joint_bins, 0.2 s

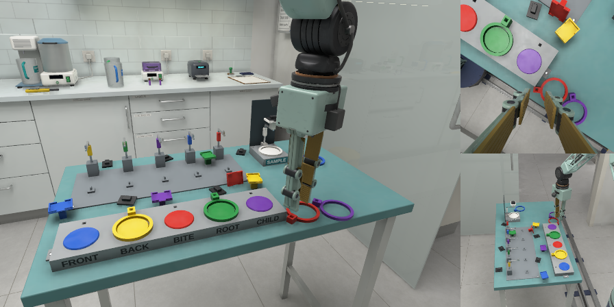R joints 69 33 104 0 44 -94, 301 -691 70, 0 1 -100, 42 -91 -1, 37. Torso joints 32. Base. Camera -153 -353 411, 85 -33 -41, -35 -94 2

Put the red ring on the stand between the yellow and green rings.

128 128 128 128 128 128 53 128 128 128 128
